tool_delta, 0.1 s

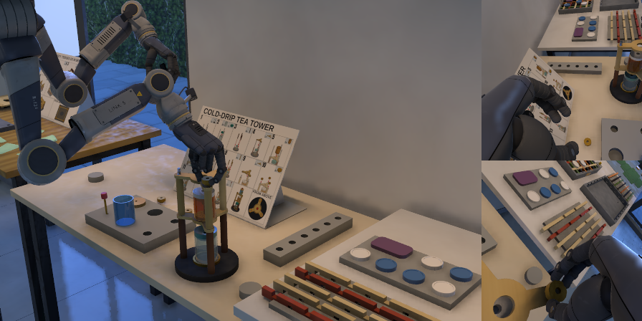R -86 504 1253, 0 100 1, 90 0 -44, 20, tips 15 27 124, 24 62 125, 6 62 124, -10 43 56, -22 41 51. L -247 376 1697, -11 91 -41, -96 0 27, 32, tips 15 -24 124, 24 -70 125, 6 -70 125, -10 -40 66, -21 -39 60. Base. Camera 772, -1 35 94, 100 2 0

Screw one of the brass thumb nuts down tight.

R500501500499500551485t501513496i498492497m500496498r500500500l500500500 L500500500500500500501i500499500m500501500r500500499l500500500 B500500500
